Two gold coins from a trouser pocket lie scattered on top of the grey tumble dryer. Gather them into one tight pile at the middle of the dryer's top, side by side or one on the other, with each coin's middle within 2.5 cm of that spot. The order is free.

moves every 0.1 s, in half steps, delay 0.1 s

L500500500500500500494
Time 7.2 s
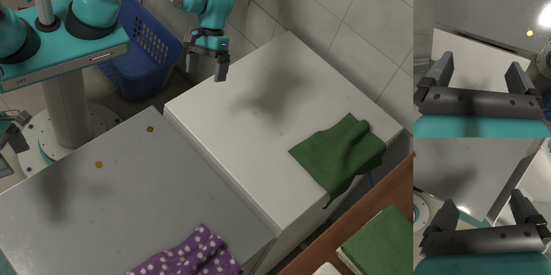C557 R415757392546578459493457410094 L526746460497581441431541560094

L494504500499500502500
L486512497500500504487
L472528496502502511500
L454544491502502518494
L440558488500500522500
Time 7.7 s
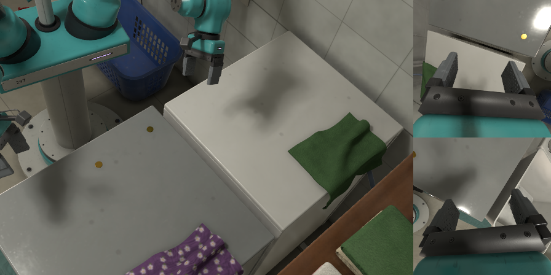C557 R415757392546578459493457410094 L520752459490581442428535560074

L432568487501500526494
L430574487501498526500
L432576487502496524493
L437580487502494524500
L440584488502492522494
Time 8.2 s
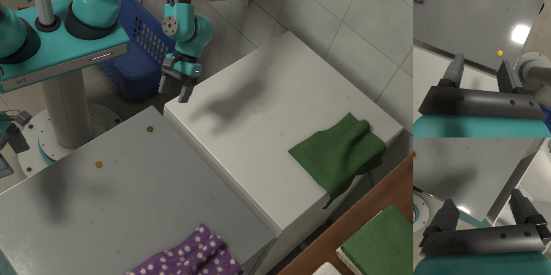C557 R415757392546578459493457410094 L502772456474577442420517558061

L449584489503492520500
L456580492504492518500
L464574493503490516500
L474560495502492511500
L484544496503494508500
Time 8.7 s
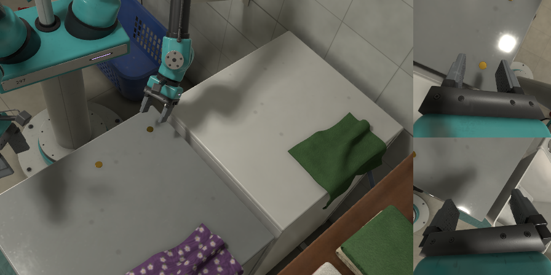C557 R415757392546578459493457410094 L491792454467575442414503552055

L493528497502496505500
L496514499
L498504499
hold
hold
L499508497500500500478
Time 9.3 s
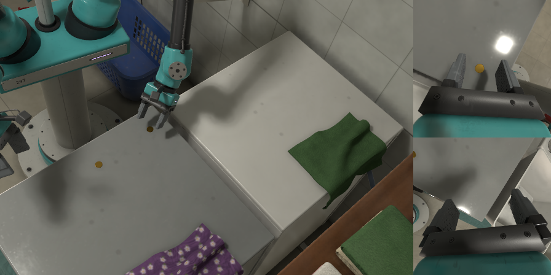C557 R415757392546578459493457410094 L490796454467574442413500550055

L496516494
L496526494
L495532496
L499530497
L501524498
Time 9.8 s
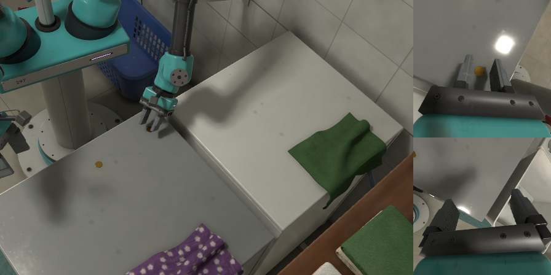C557 R415757392546578459493457410094 L488802452467575442413500550033

L500516500
L500508500
L500504500
hold
hold
L500504500500500500467
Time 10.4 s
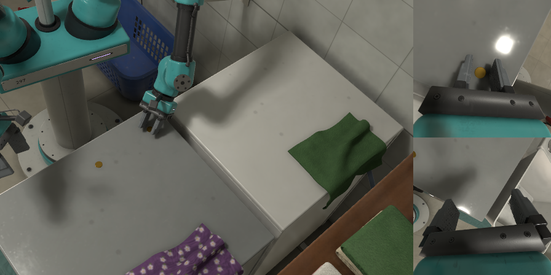C557 R415757392546578459493457410094 L489805452467574442413500550033

hold
hold
hold
hold
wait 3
L498496493
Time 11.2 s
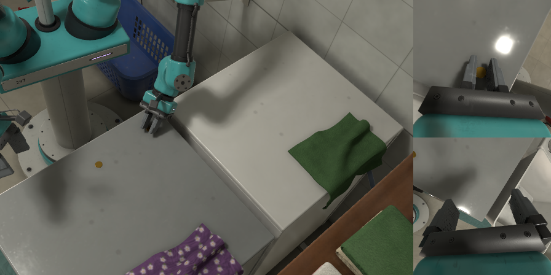C557 R415757392546578459493457410094 L489805452466574442413500550021

L497486484
L496474460500502500500
L494468436500504500500
L490472413501506498500
L490476402501506498500
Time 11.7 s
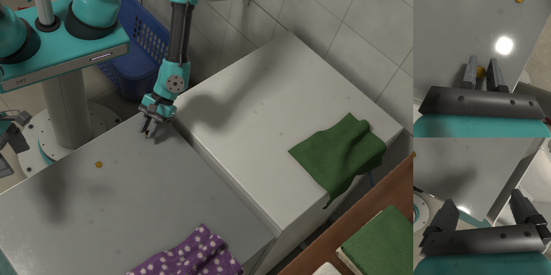C557 R415757392546578459493457410094 L488799442465574443414500552021

L488480395500506500500
L489486398498506499500
L488492395498506499500
L488494395500506500500
L489496398500506500500
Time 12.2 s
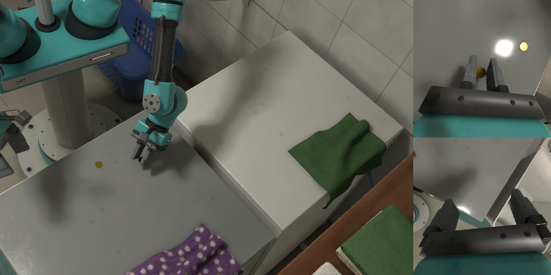C557 R415757392546579459493457410094 L484796414462575446418500557021

L490500396498508499500
L488504395498508499500
L489510400498506499500
L490516407499504502500
L492522420499504502500
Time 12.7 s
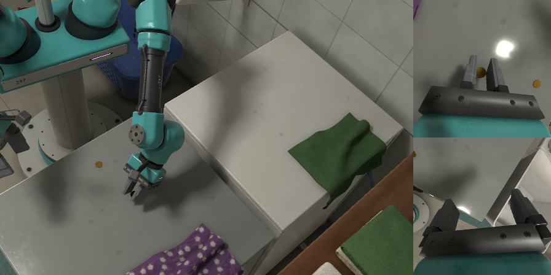C557 R414757392546578459493457410094 L481797386458575448422500563021

L495528440
L497532463
L501530481
L500520494
L500510500
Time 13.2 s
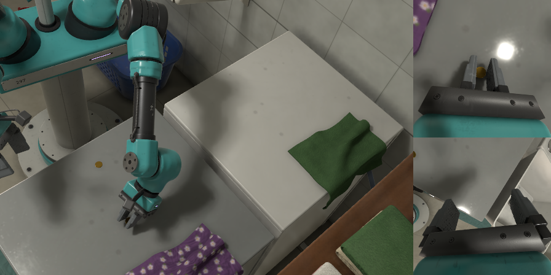C557 R415757392546578459493457410094 L479804374457574449423500564021

L499506502500500500513
hold
hold
L500500500
hold
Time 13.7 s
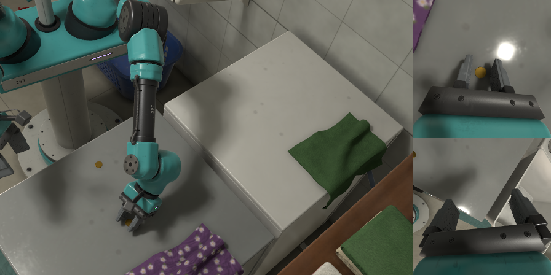C557 R415757392546578459493457410094 L479805375457574449423500564034

hold
L499488502500500500511
L495476509
L483464528498502499500
L470460551498504499500
L461468571500506500500
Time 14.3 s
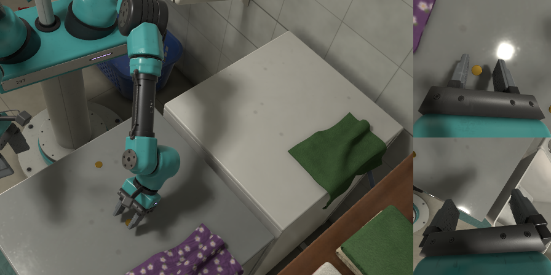C557 R415757392546578459493457410094 L477799379457574448423501564045

L452482582499508502500
L447490589499508502500
L446496593499506502500
L448504592499506502500
L450508588499508502500
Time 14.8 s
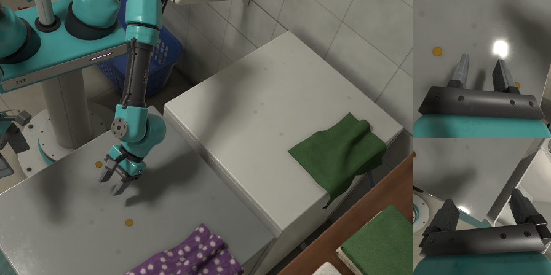C557 R415757392546578459493457410094 L464795402454573450427501568045

L453508580499508502500
L460510566
L472508547502504501500
L483506528
L493504512
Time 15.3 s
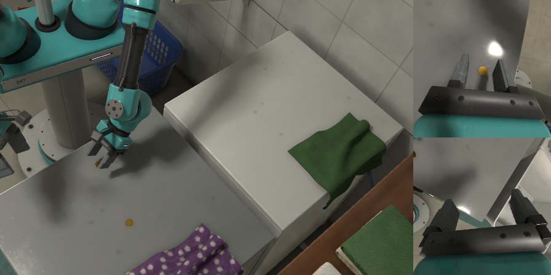C557 R415757392546578459493457410094 L454797420451573452431500572045

hold
hold
hold
L500506496500500500489
L497512492
